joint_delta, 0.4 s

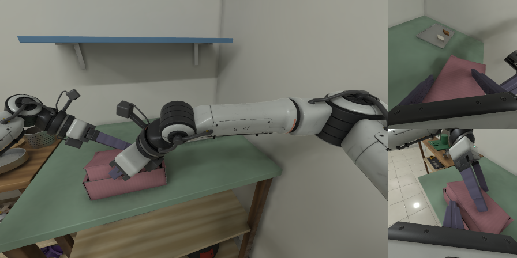R joints 101 27 -94 105 -104 47 36, 525 77 95, 43 59 -69, 79 -61 -3, 0. L joints 79 23 -54 52 -75 80 -29, 639 54 93, 10 -77 -63, -83 -41 37, 121. Torso joints 200. Base. Head -17 28. Camera 157 -27 397, 84 -26 -47, -29 -96 0

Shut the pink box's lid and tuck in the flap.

R506502504512496507514502 L490506500512496499460499 B500500500
